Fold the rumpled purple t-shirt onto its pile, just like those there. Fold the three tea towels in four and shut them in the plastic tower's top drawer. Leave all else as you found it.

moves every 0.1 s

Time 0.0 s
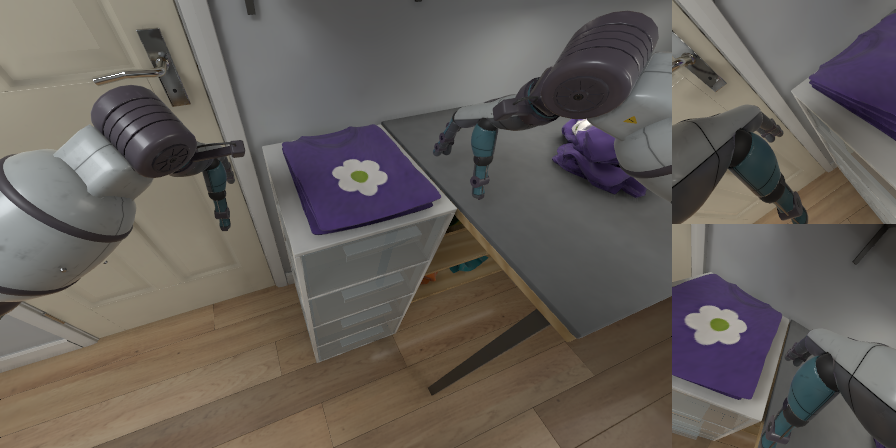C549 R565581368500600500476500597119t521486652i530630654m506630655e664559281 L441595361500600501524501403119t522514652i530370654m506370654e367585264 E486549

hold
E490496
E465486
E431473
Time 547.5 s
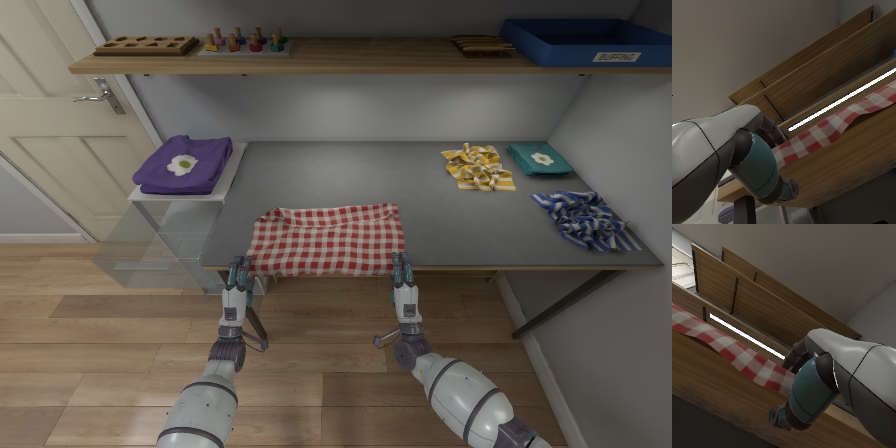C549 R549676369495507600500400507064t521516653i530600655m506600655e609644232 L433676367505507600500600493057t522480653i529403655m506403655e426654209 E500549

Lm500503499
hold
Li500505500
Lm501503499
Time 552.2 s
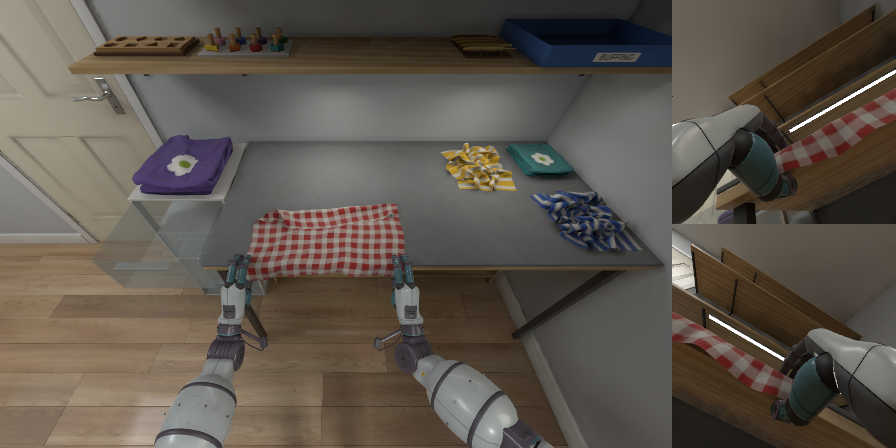C549 R549675367495508600499400508046t521525653i530591655m506591654e611644230 L433673367505507600500600493046t521475654i530409654m506408654e426653208 E500549

R500500491e499501491 L500500491
R500500491e499501491 L500500491
R499500491e501500493 L500500491
R500500491 L500500491
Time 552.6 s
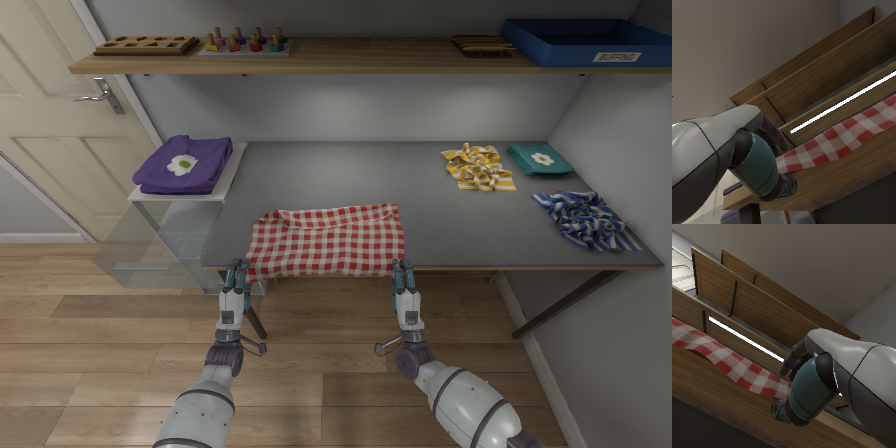C549 R549674363495507600499400507046t521525653i530591655m506591654e611643226 L433673363505507600500600493046t521475654i530409654m506408654e426653204 E500549

R500501491 L500500492
L500500495
hold
R500500500
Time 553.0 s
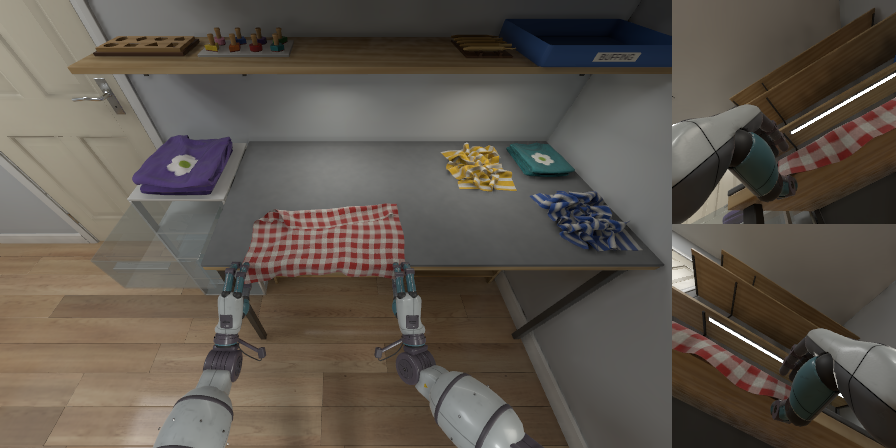C549 R549674360495507600499400507046t521525653i530591655m506591654e612643225 L433673360505507600500600493046t521475654i530409654m506408654e426652202 E500549

R500500500
hold
Rt500503500i500497500m500498500 L500499500t500496499i500502500m500502500
R500498500t500506500i500495500m500495500 L500498500t500494499i500504500m500504500
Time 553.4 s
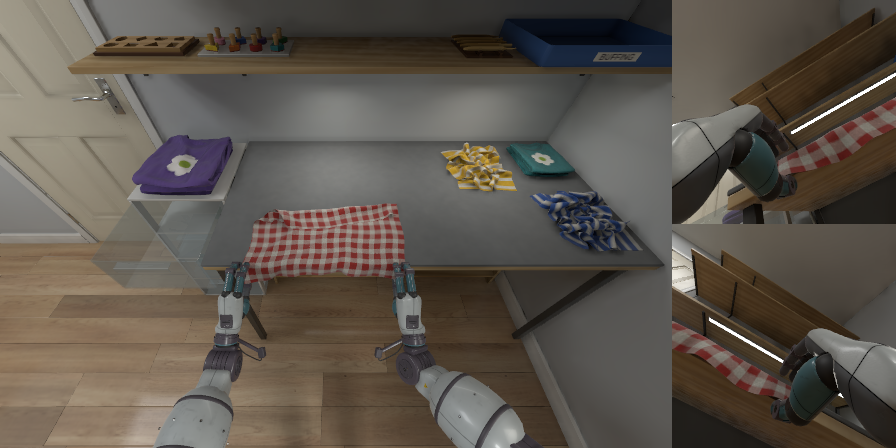C549 R549674360495507600499400507043t521526653i530590655m506590654e612643225 L433673360505507600500600493043t521473653i530410654m506410654e426652202 E500549

R500497500i500495500 L500497500t500494500i500504500m500504500
R500496500t500505500i500495500m500495500 L500496500i500504500m500504500
R500496500t500504500i500495500m500495500 L501496500t500497500i500504500m500504500
R500496500t500504500i500495500m500495500 L501496500t500496500i500504500m500504500
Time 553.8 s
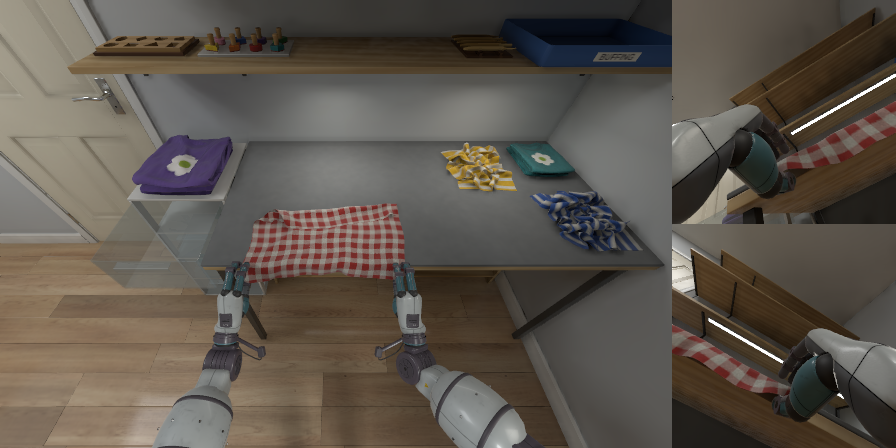C549 R549673360495508600499400508030t522532653i530583655m506583655e613643224 L433672360505507600500600493033t521468653i530415654m506415654e425652201 E500549

R500496500t500504500i500494500m500495500 L501496500t500496500i500504500m500504500
R500496500t500504500i500494500m500495500 L500496500t500496500i500504500m500504500
R500496500t500505500i500494500m500495500 L500497500t500496500i500504500m500504500
R500496500t500505500i500494500m500495500 L500497500t500496500i500504500m500504500
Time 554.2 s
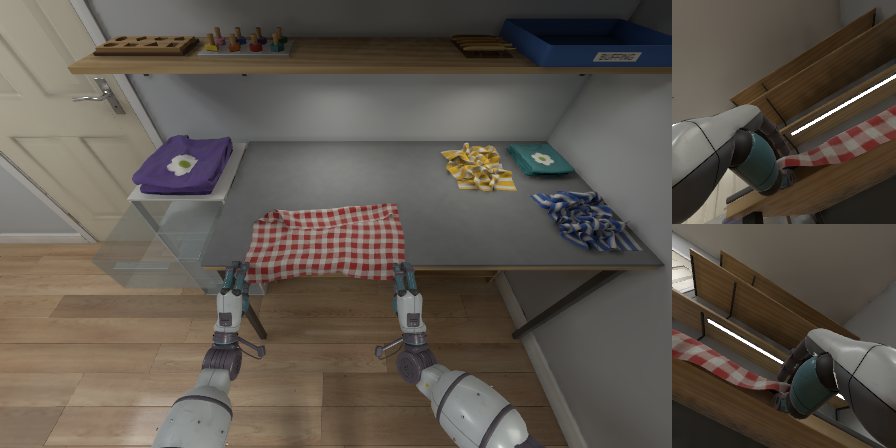C549 R549671360495508600500400508018t522537653i530576655m506577655e613642224 L433670360505507600500600493023t522463653i530420654m506420654e425652201 E500549

R500496501t500505500i500494500m500495500 L500496500t500496500i500504500m500504500
R500497501t500505500i500494500m500495500 L500496500t500496500i500504500m500504500
R500497500t499505500i500494500m500495500 L500496500t500496500i500505500m500504500
R500496500t499505500i500494500m500495500 L500496500t500496500i500505500m500504500
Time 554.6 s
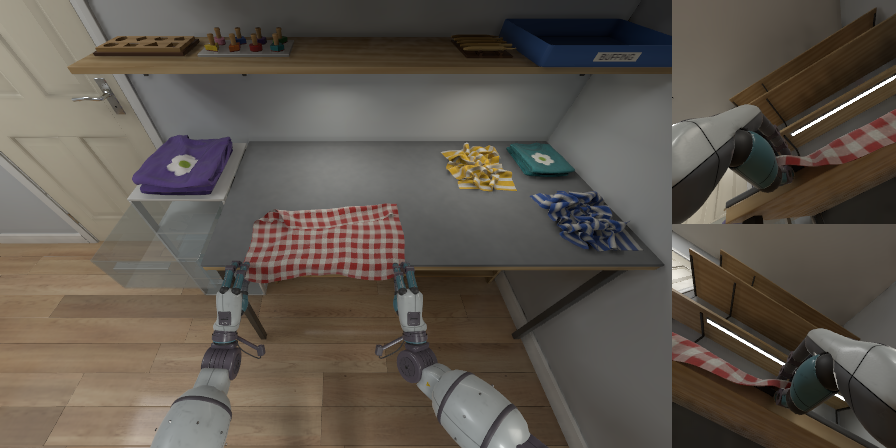C549 R549669361495507600499400507005t521543654i530568655m506570655e614642224 L433668360505507600500600493013t522458653i530426655m506425654e425652200 E500549

R500496500t500505500i500493500m500495500 L501497500t499496500i500505500m500504500
Rt500506500i500493499m500495500 L501498500t499496500i500505500m500504500
Rt500506500m500495500 Lt500496500i500505500m500504500
Rm500494499 Lt500496500i500505500m500504500
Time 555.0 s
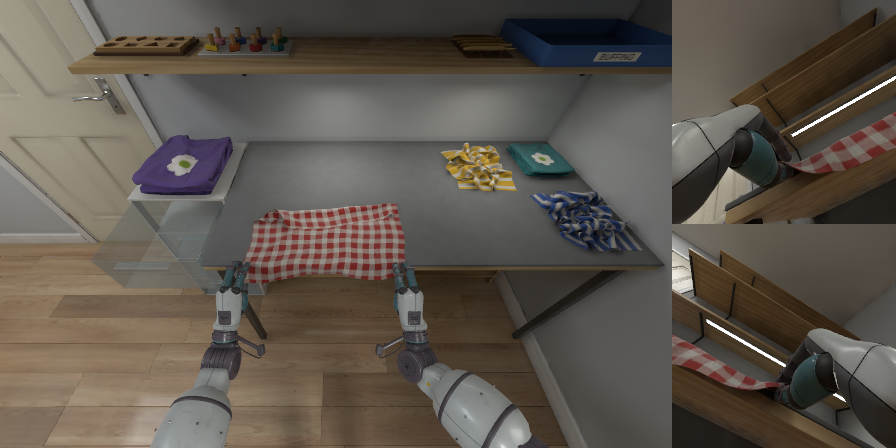C549 R549669361495507600499400507000t521546655i530565656m506566656e614642224 L433667360505507600500600493002t521453653i529432655m506430654e425652200 E500549

Rt500507498i500493498m500497499 Lt500496500i500505500m500504500
Rt502523492i499484494m500492496 Lt500495500i500506500m500504500
Rt504536484i498475489m501487493 Lt500494500i500507499m500505500
Rt505543479i497471486m501485491 Lt500496499m500505500
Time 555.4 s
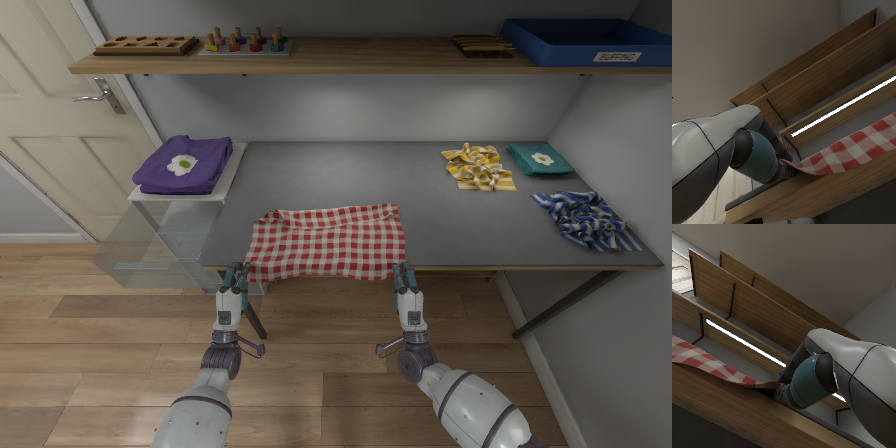C549 R549669361495507600499400507000t521546654i530564655m506565655e614642224 L433667360505507600500600493000t521453655i530434656m506434655e425652200 E500549

Rm501486492 Lt500497499i500504499m500505500
Lt501485495i500511496m500503498
Lt503470489i499520492m500507495
Lt505457481i498528487m501511493
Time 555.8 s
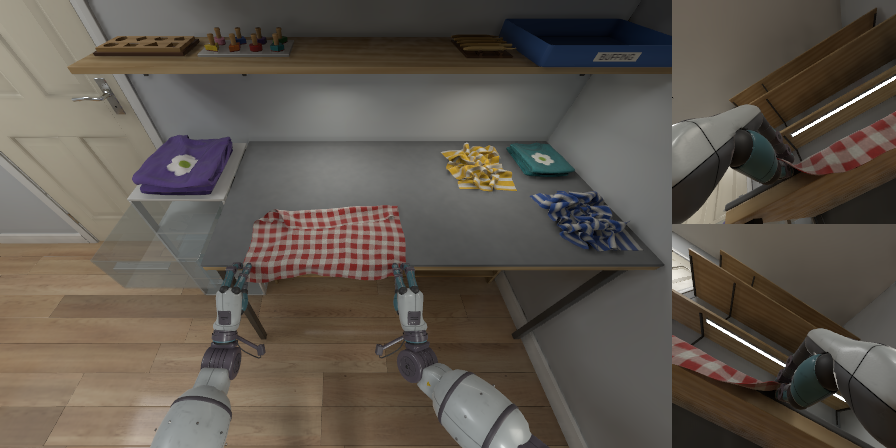C549 R549669361495507600499400507000t521548654i531564655m506562653e614642224 L433667360505507600500600493000t520452654i534438655m506437654e425652200 E500549

Lt505456479i495528486
Lm501511494
hold
hold
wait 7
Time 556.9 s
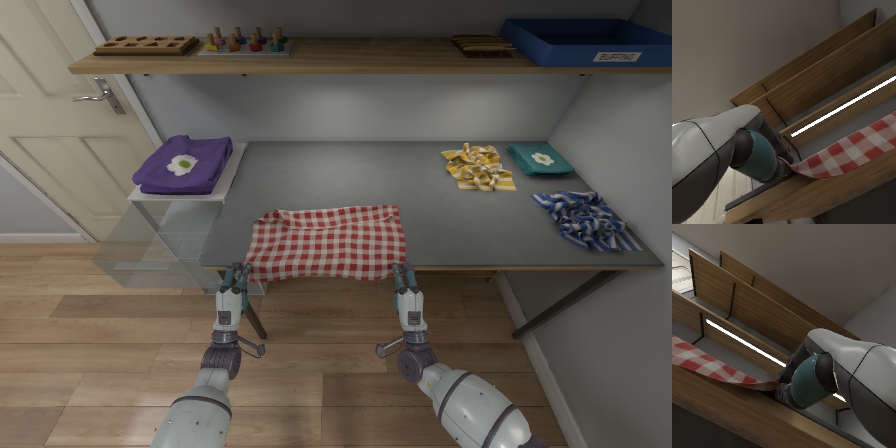C549 R549669361495507600499400507000t521548654i531564655m506562653e614642224 L433667360505507600500600493000t519450654i532438655m505436654e425652200 E500549

R500489500498500500500 L499489500498500500500
R500478500496500500500 L499479500496500500500
R500473500495500500500 L499473500495500500500
R500476500495500500500 L500476499494500500500
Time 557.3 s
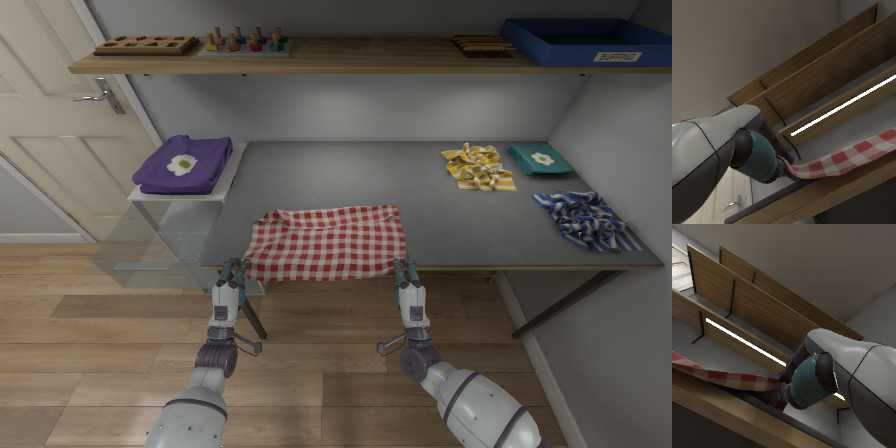C549 R549662361495512599499401512000t521548654i531564655m506562653e618640221 L433661361505512599500599488000t518450654i532438655m505436654e424651196 E500549

R500476502494500499500e508495488 L500476501494500501500
R500478503492499499500e507495487 L500478502493501501500
R500479503492499500500 L499479502492501500500
R501479503493499500500 L499479503492501500500
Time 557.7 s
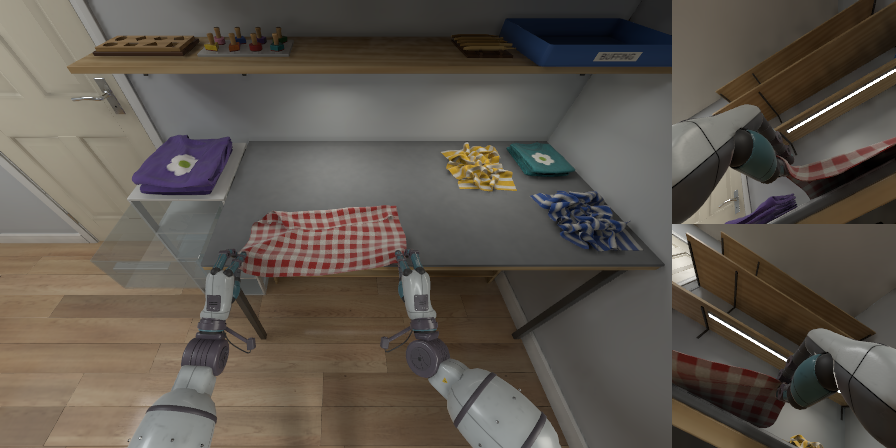C549 R549653362494523597498403523000t521548654i531564655m506562653e621637216 L433651361506523597499597477000t518450654i532438655m505436654e421649191 E500549

R501480503493499499500 L500480503492501501500
R500480503492499499500 L500480503492501501500
R500480503492499500500 L500480503492501501500
R500480503492499500500 L500480503493501500500
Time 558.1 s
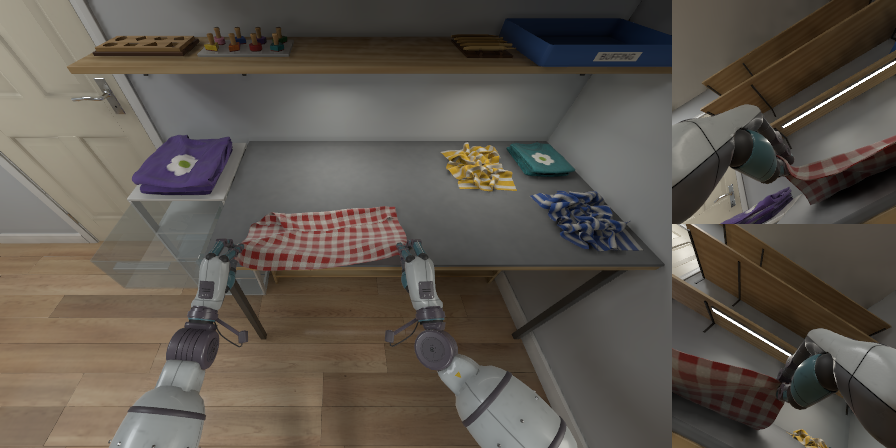C549 R549645363493534594497406534000t521548654i531564655m506562653e622636212 L433643363507535594497594466000t518450653i532438655m505436654e418647190 E500549

R500480503492499499500 L500480503493501500500
R500480503492499499500t506540481 L500480504492501501500
R500479504493499500500 L500480504492501501500
R500479504493499500500 L500480504492501501500
